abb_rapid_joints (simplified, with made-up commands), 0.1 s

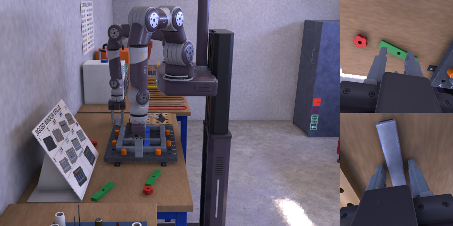R joints 19 70 15 100 1 -4 -112, 370 -294 20, 0 0 -100, 100 4 0, 43. L joints 55 29 49 103 -22 -1 -33, 219 411 126, 0 0 -100, 1 -100 0, 35. Torso joints 878. Base. Camera 161 1751 692, -4 -96 -29, -100 4 2
T_ROB_R: MoveAbsJ [18.8,69.8,14.6,99.5,1.3,-4.0,-112.3], v10, fine, tool0;
T_ROB_R: g_MoveTo 42.7;
T_ROB_L: MoveAbsJ [54.8,28.7,48.7,102.9,-21.6,-0.5,-32.8], v10, fine, tool0;
T_ROB_L: g_MoveTo 34.6;
Set_torso [877.5];
Set_base [0.0,0.0,0.0];

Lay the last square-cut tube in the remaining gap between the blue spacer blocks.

T_ROB_R: MoveAbsJ [18.9,70.6,14.7,98.9,0.9,-4.3,-112.1], v50, fine, tool0;
Set_base [-0.1,0.0,0.0];
